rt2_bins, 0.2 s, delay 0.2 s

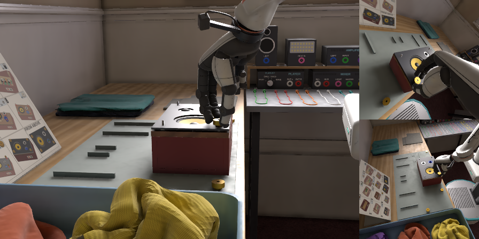R 450 95 137, -1 0 -100, 64 -77 -1, 26, tips 21 43 176, 33 90 178, 9 91 177, -14 57 91, -31 56 80. Base. Camera 257 999 347, 29 -93 -23, -96 -29 -2

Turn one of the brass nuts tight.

0 128 128 128 128 128 128 206 128 128 128 128 128 128 128 128 128 128 128 129 128 128 129 128 128 128
